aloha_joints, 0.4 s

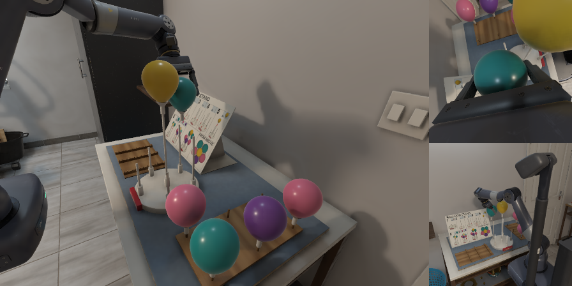R joints -20 44 50 -32 95 107, 603 74 1178, 6 -54 -84, -100 -5 -3, 98. Torso joints 578. Base. Camera 321 -549 1340, 50 74 -45, 84 -54 5
[-0.351, 0.764, 0.869, -0.560, 1.653, 1.874, 0.89, 0.578, 0.000, 0.000, 0.000]

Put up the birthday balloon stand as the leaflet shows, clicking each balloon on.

[-0.258, 0.798, 0.834, -0.447, 1.453, 1.519, 0.80, 0.578, 0.000, 0.000, 0.001]
